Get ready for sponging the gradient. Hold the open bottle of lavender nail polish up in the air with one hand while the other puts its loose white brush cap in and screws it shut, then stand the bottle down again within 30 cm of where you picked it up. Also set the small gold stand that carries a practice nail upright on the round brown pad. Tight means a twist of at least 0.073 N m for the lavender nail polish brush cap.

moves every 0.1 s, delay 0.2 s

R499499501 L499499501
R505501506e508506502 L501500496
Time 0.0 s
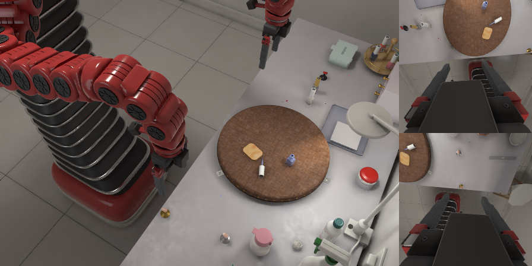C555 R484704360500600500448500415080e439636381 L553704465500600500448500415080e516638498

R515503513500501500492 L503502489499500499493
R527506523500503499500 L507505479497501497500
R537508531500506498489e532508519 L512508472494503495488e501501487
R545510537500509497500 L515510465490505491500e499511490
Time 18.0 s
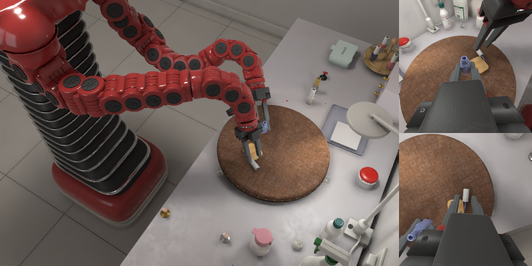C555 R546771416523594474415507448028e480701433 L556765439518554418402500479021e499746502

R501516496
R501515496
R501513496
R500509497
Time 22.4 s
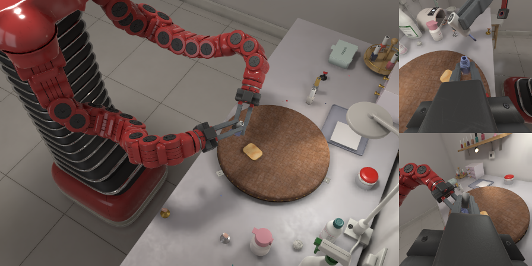C555 R531738428584514553546535418016e445750425 L531760433471554421406500535021e510733512

R493489511501492461500 L495499499
R497494511502496469500
R501497512501498479500
R502499509501500489500
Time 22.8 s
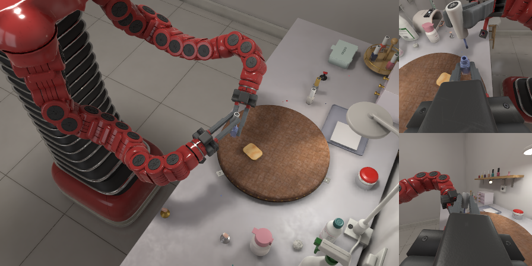C555 R529734433573476563567508426016e441760421 L529760433470554422407500536021e508734510

hold
hold
hold
hold
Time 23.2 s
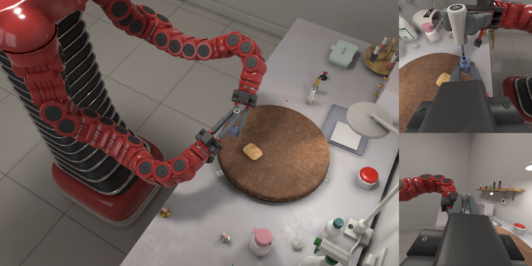C555 R530734435569465563568500426016e441763419 L529760432470554422407500536021e507734510

hold
hold
R500499501 L499499501
L499499502
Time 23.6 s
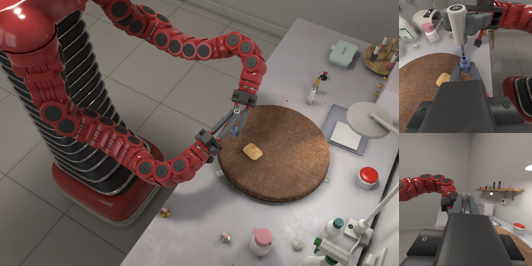C555 R530734435569465563567500426016e441763419 L529760432470554422407500536021e507734509

hold
hold
hold
R499501500
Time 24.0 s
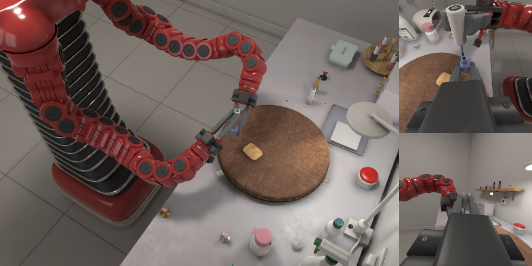C555 R530734436569465563568500426016e441763419 L529760433470554422407500536021e507734510

R498504500
R498509500
R498513500
R499516500
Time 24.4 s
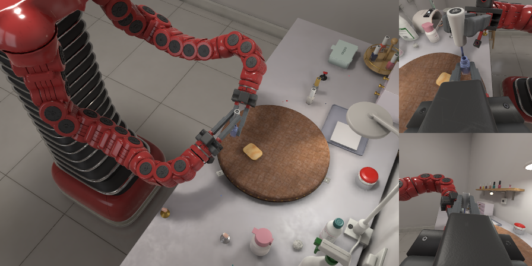C555 R530735435569465563568500426016e441763419 L529760433470554422407500536021e507734510

R499517501
R499515501
R499512501
hold
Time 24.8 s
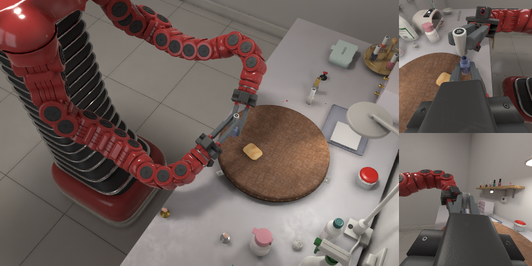C555 R530741436569465563568500426016e440766417 L529760433470554422407500536021e507734510

hold
R499500500
hold
hold
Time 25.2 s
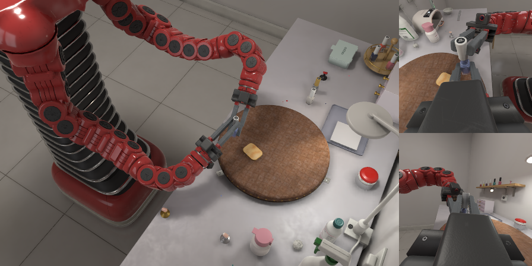C555 R530743435569465563567500426016e439767417 L529760433470554422407500536021e507734510

hold
hold
hold
hold
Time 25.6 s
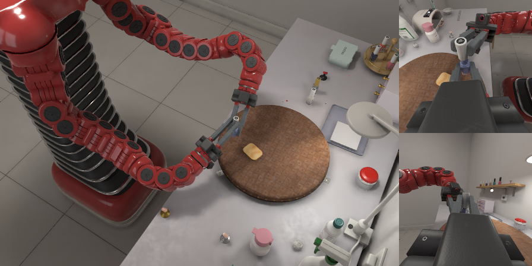C555 R530743435569465563568500426016e439767416 L529760433470554422407500536021e507734510

hold
hold
hold
hold
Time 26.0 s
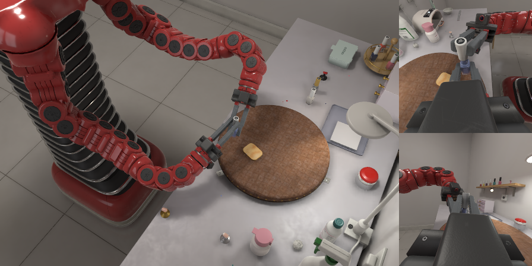C555 R530743435569465563568500426016e439767416 L529760433470554422407500536021e507734510

hold
hold
hold
hold
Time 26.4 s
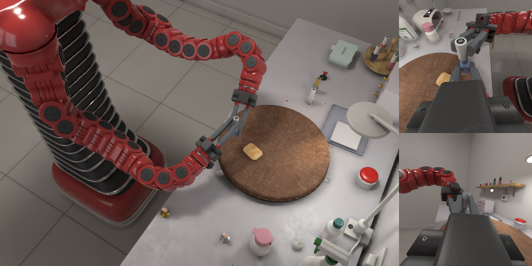C555 R530743435569465563568500426016e439767416 L529760433470554422407500536021e507734510

hold
hold
hold
hold
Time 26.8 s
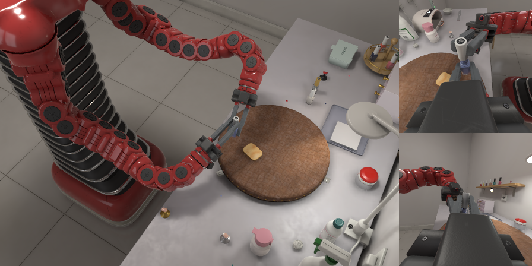C555 R530743435569465563568500426016e439767416 L529760433470554422407500536021e507734510

hold
R498499501
R497500501
R497501501
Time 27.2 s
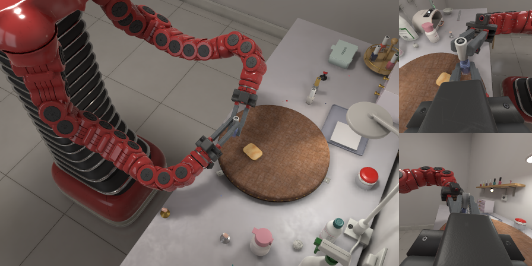C555 R530743435569465563568500426016e439767416 L529760433470554422407500536021e507734510

R498502500
R499503500
R499505500
R499506500
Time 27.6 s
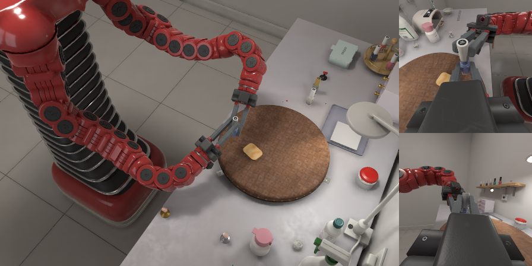C555 R530744436569465563568500426016e439767417 L529760433470554422407500536021e507734510

R499504501
R499502501
hold
hold
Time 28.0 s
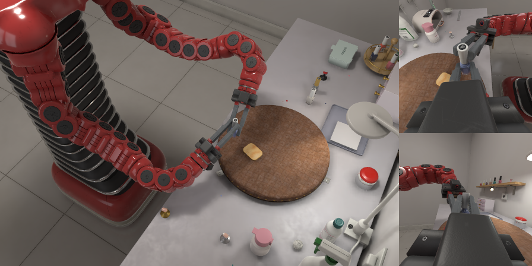C555 R530746436569465563567500426016e439768416 L529760433470554422407500536021e507734510

hold
hold
hold
hold
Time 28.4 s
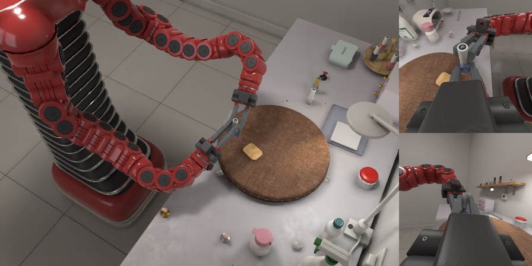C555 R530746436569465563567500426016e438768416 L529760433470554422407500536021e507735510

hold
hold
hold
hold
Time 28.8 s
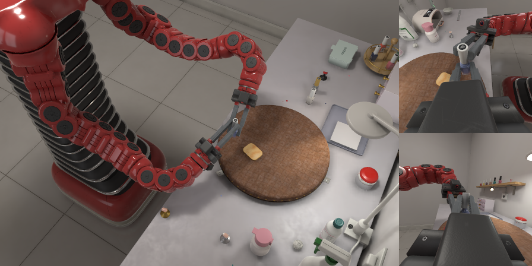C555 R530746436569465563567500426016e438768416 L529760433470554422407500536021e507735510

hold
hold
hold
hold
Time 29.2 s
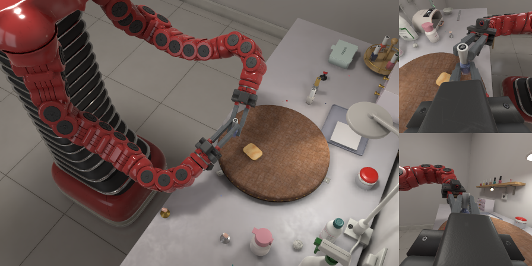C555 R530746436569465563567500426016e438768416 L529760433470554422407500536021e507735510

hold
hold
hold
hold
